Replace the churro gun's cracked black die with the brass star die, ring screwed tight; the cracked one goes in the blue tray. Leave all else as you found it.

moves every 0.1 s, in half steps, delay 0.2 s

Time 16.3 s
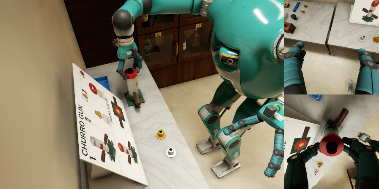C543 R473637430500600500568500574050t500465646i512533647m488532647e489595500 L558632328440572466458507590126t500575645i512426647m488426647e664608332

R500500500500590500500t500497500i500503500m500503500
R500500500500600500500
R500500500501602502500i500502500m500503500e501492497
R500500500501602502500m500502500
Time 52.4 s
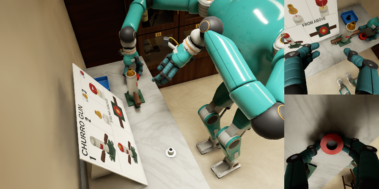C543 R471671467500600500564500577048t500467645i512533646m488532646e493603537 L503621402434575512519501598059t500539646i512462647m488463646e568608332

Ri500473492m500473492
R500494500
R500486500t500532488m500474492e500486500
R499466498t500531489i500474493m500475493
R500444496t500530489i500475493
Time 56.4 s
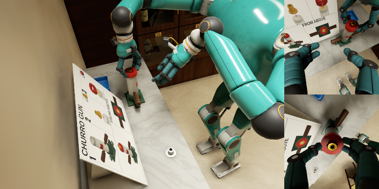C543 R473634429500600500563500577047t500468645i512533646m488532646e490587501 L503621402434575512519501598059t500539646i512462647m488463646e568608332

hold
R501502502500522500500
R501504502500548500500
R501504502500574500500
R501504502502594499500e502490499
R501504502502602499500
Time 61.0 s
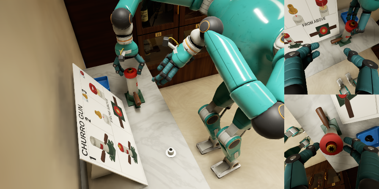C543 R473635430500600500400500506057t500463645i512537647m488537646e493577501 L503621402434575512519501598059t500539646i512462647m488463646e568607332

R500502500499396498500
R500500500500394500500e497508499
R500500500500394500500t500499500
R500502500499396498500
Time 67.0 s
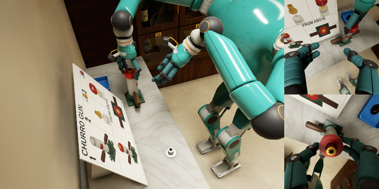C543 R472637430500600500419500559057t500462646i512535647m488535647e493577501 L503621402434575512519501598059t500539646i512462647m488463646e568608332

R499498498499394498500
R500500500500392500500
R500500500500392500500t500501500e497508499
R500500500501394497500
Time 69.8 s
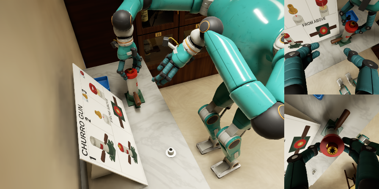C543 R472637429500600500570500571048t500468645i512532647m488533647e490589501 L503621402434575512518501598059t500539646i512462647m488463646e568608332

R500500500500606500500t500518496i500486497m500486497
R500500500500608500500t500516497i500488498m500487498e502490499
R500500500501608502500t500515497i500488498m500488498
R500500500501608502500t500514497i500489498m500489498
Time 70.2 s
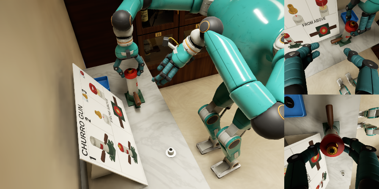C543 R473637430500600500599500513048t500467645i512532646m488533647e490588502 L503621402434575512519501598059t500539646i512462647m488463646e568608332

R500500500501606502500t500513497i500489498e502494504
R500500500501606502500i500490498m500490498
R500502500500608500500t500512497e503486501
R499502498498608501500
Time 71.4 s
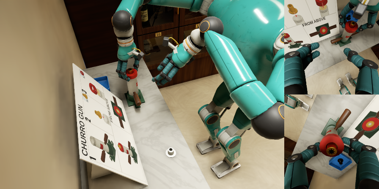C543 R473637430500600500431500427049t500466645i512532646m488532646e491583502 L503621402434575512519501598059t500539646i512462647m488463646e568608332

R498502501501608502500e503488501
R498502501501608502500
R498500501501608502500e506486499
R496500502501606502500
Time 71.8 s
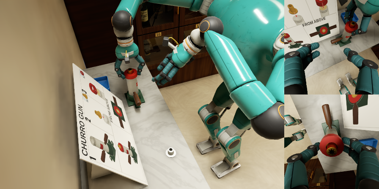C543 R473637429500600500400500510049t500466645i512532646m488532646e492579501 L503621402434574512518501598059t500539646i512462647m488463646e568607332

R498502501501608502500e504484500 Le499500498
R499502503501604502500
R499500503501584502500
R498500501500560500500
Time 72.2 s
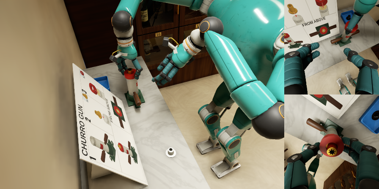C543 R473638429500600500438500579049t500466645i512532646m488532646e493576501 L503621402434575512519501598059t500539646i512462647m488463646e568608332

R499500503500534500500
hold
hold
R498500501501496502500t500511498i500493499m500493499
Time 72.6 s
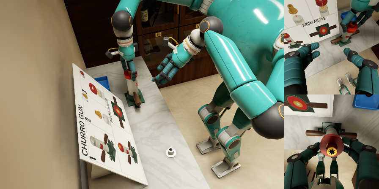C543 R473638429501600499463501593049t500466645i512532646m488532646e493576501 L503621402434575512519501598059t500539646i512462647m488463646e568607332

R498500501501490502500t500504500i500498500m500497500
R498500501500472500500t500499500i500501500m500501500e500498496
R496502502502450499500t500498500i500502500m500502500
R498502501500424500500t500497500i500503500m500504500
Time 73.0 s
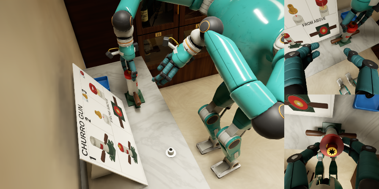C543 R473637429500600500458500591050t500465646i512532647m488533647e493576501 L503621402434575512519501598059t500539646i512462647m488463646e568607332

R500502500500402500500t500498500i500504500
R501498502500392500500e496510502
R500498500501392497500t500499500
R500500500501392497500
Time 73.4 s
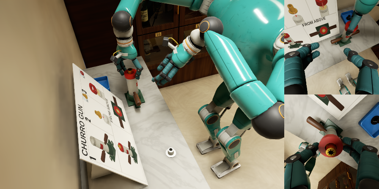C543 R472638430500600500409500540058t500461646i512536646m488536647e492578501 L503621402434575512519501598059t500539646i512462647m488463646e568607332

R502502499499392498500e496512502
R502500499499392498500
R500498500500392500500i500501500m500501500e499504503
R500502500500392500500
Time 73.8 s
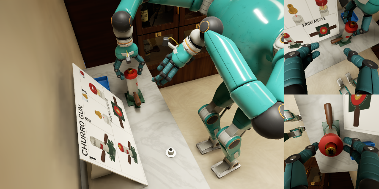C543 R472638430500600500405500470058t500461646i512536646m488536647e492581501 L503621402434575512519501598059t500539646i512462647m488463646e568607332

R499500498499392498500
R500500500499392498500
R500500500500392500500e498508501
R500500500500394500500
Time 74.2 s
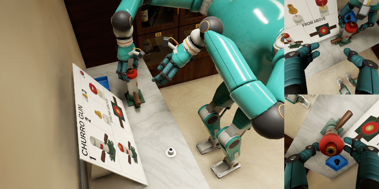C543 R472638429500600500457500410059t500461646i512537646m488537647e491583502 L503621402434575512519501598059t500539646i512462647m488463646e568607332

R502500499500394500500
R500502500502392499500e499506498
R500500500502390499500
R500498500499392498500
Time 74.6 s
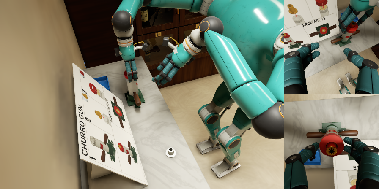C543 R472638430500600500546500411059t500461646i512537646m488537647e490585502 L503621402434575512519501598059t500539646i512462647m488463646e568607332

R500500500499392498500e498508501
R499500498500392500500
R500500500500394500500
R500500500500394500500e499502498
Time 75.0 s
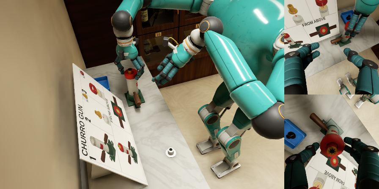C543 R472638429500600500597500474059t500461646i512537646m488537647e490587502 L503621402434575512519501598059t500539646i512462647m488463646e568607332

R500500500500392500500
R500500500500392500500
R500502500501396497500t500504500i500496500m500496500
R500500500501414497500t500511500i500490500m500495500
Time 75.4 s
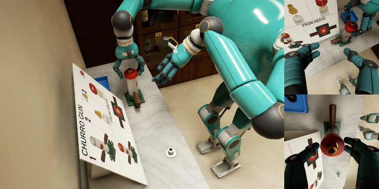C543 R472638430500600500585500552059t500461646i512537646m488537647e490589502 L503621402434575512519501598059t500539646i512462647m488463646e568607332

R500500500500440500500i500495500m500495500e500500500
R500500500498470501500t500502500i500499500m500499500
R500500500500494500500t500512497i500491498m500490498
Rt500525491i500480495m500480495
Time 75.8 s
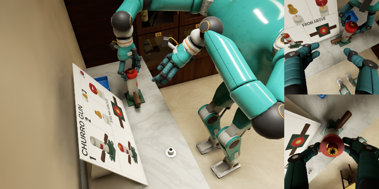C543 R472638429500600500553500585051t500466646i512534647m488535647e490590501 L503621402434575512519501598059t500539646i512462647m488463646e568607332

Rt500535486i500472492m500472492
hold
Rt500534486i500472492m500471492
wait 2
R501498502500516500500
R501498502500536500500
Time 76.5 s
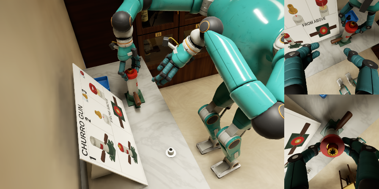C543 R472638429500600500553500585047t500468645i512532646m488533646e490590501 L503621402434575512519501598059t500539646i512462647m488463646e568607332

R500498500499566503500
R500498500499594503500e501492502
R500498500500606500500
R500500500500608500500e502488499
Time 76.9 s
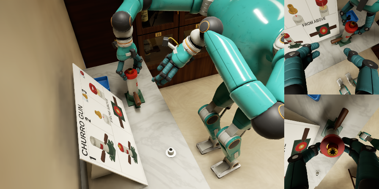C543 R472638430500600500575500567047t500468645i512532646m488533646e490590501 L503621402434575512519501598059t500539646i512462647m488463646e568607332

R502500499499608503500
R501498497499608503500
R499498498501608502500e503490501
R499500498501608502500
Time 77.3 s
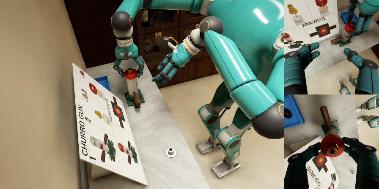C543 R472638430500600500600500492047t500468645i512532646m488533646e490588502 L503621402434575512519501598059t500539646i512462647m488463646e568607332

R498500496499608503500
R498498496499608503500e503488501
R498498496501608502500
R498500496501608502500
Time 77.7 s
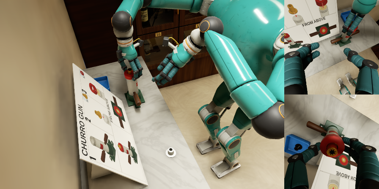C543 R473638430500600500554499416047t500468645i512532646m488533646e490586502 L503621402434575512519501598059t500539646i512462647m488463646e568607332

R496500497501608502500e503488496
R496500497501608502500
R495498498501608502500
R495500498503604501500e503488494
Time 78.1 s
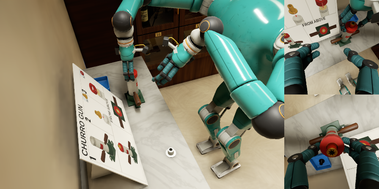C543 R473638430501600499485499401047t500468645i512531646m488532646e491584502 L503621402434575512519501598059t500539646i512462647m488463646e568607332

R496500500503586501500
R496498500501566502500
R496498500501558502500
R496500500502556499500
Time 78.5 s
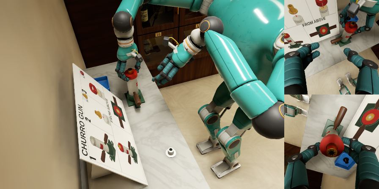C543 R473638429500600499418500442047t500467645i512531646m488532646e491582502 L503621402434575512518501598059t500539646i512462647m488463646e568607332

R494500501502554499500e503490496
R495498503500554500500
R496498502500556500500
R496500502502556499500
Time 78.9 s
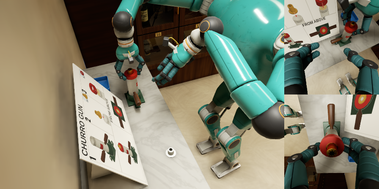C543 R473638429500600500402500480047t500467645i512531646m488532646e492580502 L503621402434575512519501598059t500539646i512462647m488463646e568607332

R496498502502556499500
R495498503500554500500
R500500500500500500500
hold
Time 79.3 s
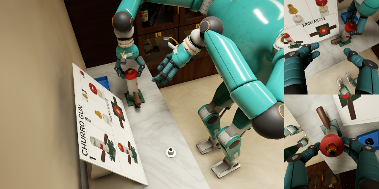C543 R473638429500600500402500520047t500467645i512531646m488532646e492580501 L503621402434575512518501598059t500539646i512462647m488463646e568607332

hold
hold
hold
Rt500534487i500476492m500473492
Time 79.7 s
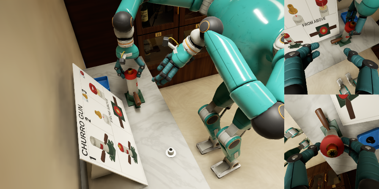C543 R473638429500600499401500516047t500467645i512530646m488533647e492580501 L503621402434575512519501598059t500539646i512462647m488463646e568607332

R499500503500494500500t500517496i500488497m500487497
R499500503500492500500t500499500i500500501m500500501
R499494503t500498500i500501500m500501500
R500484504t500497500i500502500m500503500
R500468504t500497500i500503500m500504500
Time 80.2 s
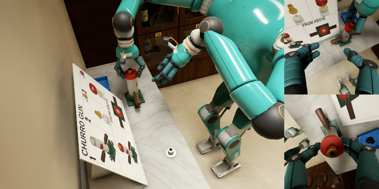C543 R473638429500600499401500515049t500466645i512531647m488533647e492580501 L503621402434575512519501598059t500539646i512462647m488463646e568607332

R500456504t500499500i500502500m500502500
R506452515497498506500t500491500i500511500m500509500e507472521
R511452526493500513500t500488500i500514500m500512500e510464544
R520458541490500519500
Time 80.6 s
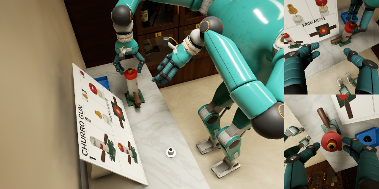C543 R473632430500600499401500514056t500463645i512534647m488537647e492578502 L503621402434575512519501598059t500539646i512462647m488463646e568607332

R528468556485500524500
R531472563481502528500m500502499
R533476566481502528500
R536478567481500528500
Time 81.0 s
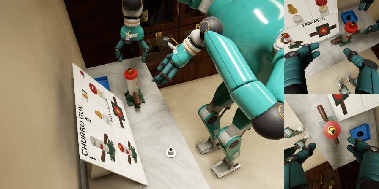C543 R478622440483598489402484515079t500451645i512548647m488548647e496570523 L503621402434575512519501598059t500539646i512462647m488463646e568607332

R535478565482500530500
R531480558485502526500
R527484551487502523500
R519488535491500516500
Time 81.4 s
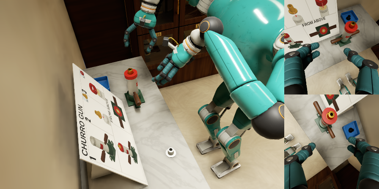C543 R484617454460589476409464519080t500451645i512548647m488548646e504569544 L503621402434575512519501598059t500539646i512462647m488463646e568607332

R511494521493500508500
R505498509497500504500
hold
hold
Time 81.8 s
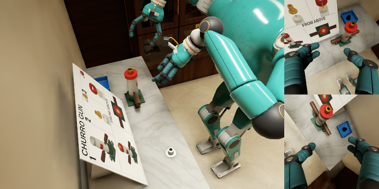C543 R488615461451582471413456523080t500451645i512548647m488548646e509570553 L503621402434575512519501598059t500539646i512462647m488463646e568607332

hold
hold
hold
hold
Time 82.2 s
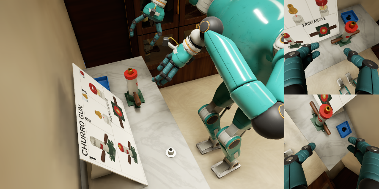C543 R488615461451582471413456523080t500451645i512548647m488548646e509570552 L503621402434575512518501598059t500539646i512462647m488463646e568607332

hold
hold
hold
hold
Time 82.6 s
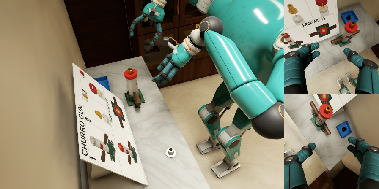C543 R488615461451582471413456523080t500451645i512548647m488548646e509570552 L503621402434575512519501598059t500539646i512462647m488463646e568607332

hold
hold
hold
hold
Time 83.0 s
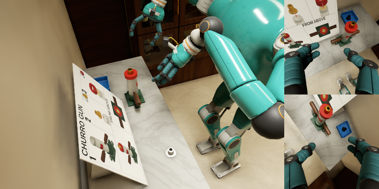C543 R488615461451582471413456523080t500451645i512548647m488548646e509570552 L503621402434575512519501598059t500539646i512462647m488463646e568607332

done
